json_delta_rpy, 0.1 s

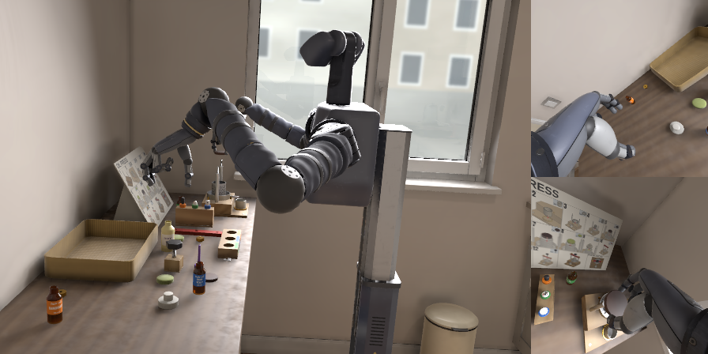R 459 -641 289, 0 1 -100, 81 -59 -1, 32, tips 15 16 125, 15 80 125, 6 45 64, -10 42 58, -22 41 52. L 469 291 375, 0 0 -100, -100 0 0, 73, tips 15 -3 125, 24 -91 126, 7 -91 125, -10 -40 66, -22 -39 60. Base. Camera 197 1540 682, 3 -97 -22, -100 -4 6

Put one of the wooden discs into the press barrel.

{"right": {"position": {"x": 2.4, "y": -22.3, "z": -10.9}, "rotation": {"roll": 0.0, "pitch": 0.2, "yaw": -3.9}, "grip": 0.17}, "left": {"grip": 0.77}}
